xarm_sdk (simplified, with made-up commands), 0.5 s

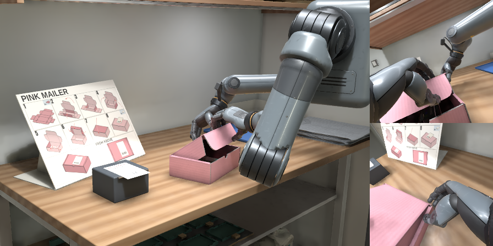R 525 -157 871, -38 56 -74, 92 15 -36, 32, tips 17 22 124, 26 71 125, 6 70 124, -15 71 121. L 406 -90 938, 54 -43 -72, -79 4 -62, 45, tips 15 -12 124, 26 -73 124, 6 -75 124, -15 -77 121. Base. Camera -160 1202 1292, 48 -85 -23, -87 -49 1
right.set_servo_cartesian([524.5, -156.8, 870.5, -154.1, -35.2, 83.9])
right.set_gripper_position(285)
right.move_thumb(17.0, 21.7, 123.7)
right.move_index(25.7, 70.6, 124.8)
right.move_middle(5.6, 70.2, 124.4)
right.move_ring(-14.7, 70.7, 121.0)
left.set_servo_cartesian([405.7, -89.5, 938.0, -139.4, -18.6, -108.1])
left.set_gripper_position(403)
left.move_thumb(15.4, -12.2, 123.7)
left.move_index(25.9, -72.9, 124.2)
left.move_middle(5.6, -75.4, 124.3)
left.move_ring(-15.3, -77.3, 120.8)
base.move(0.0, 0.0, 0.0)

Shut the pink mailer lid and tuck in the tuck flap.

right.set_servo_cartesian([523.1, -155.9, 861.9, -154.5, -35.0, 84.0])
right.set_gripper_position(149)
right.move_thumb(14.1, 30.8, 122.7)
right.move_index(25.6, 70.7, 124.8)
right.move_middle(5.6, 69.5, 124.3)
right.move_ring(-14.4, 70.9, 121.1)
left.set_servo_cartesian([411.7, -90.3, 940.9, -142.4, -19.4, -107.1])
left.set_gripper_position(270)
left.move_thumb(21.4, -51.2, 113.7)
left.move_index(24.9, -54.9, 120.2)
left.move_middle(5.6, -65.0, 122.3)
left.move_ring(-15.3, -73.5, 119.9)
